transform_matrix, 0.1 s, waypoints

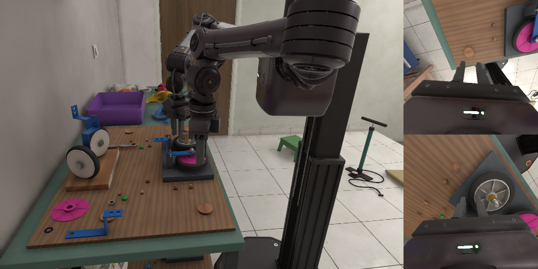R 430 -127 82, 0 0 -100, -83 56 0, 23. L 334 262 184, 0 0 -100, -18 -98 0, 26. Base. Camera 343 912 531, -1 -92 -40, -100 0 2
right matrix: -0.564 -0.826 -0.002 0.430 -0.826 0.564 -0.001 -0.127 0.002 0.001 -1.000 0.082; gripper: 0.023
left matrix: 0.984 -0.176 -0.004 0.334 -0.176 -0.984 0.001 0.262 -0.004 0.000 -1.000 0.184; gripper: 0.026
base: 0.000 0.000 0.000

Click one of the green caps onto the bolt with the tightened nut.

right matrix: -0.563 -0.826 0.002 0.435 -0.826 0.563 0.001 -0.126 -0.002 -0.001 -1.000 0.101; gripper: 0.026
left matrix: 0.984 -0.176 -0.004 0.335 -0.176 -0.984 0.002 0.261 -0.004 -0.001 -1.000 0.184
